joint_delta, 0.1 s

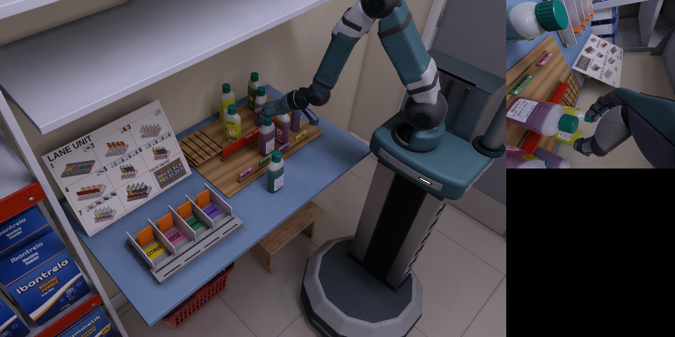R joints 70 28 138 -42 -60, 209 -469 1072, -32 -65 -69, 90 -44 0, 45, tips 15 17 125, 21 77 125, 5 77 125. Torso joints 796. Base. Camera 1068 343 2022, -48 -50 -72, -72 69 1

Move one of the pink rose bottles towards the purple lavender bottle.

R500546493461500489t500507500i500496500m500496500 B500500500
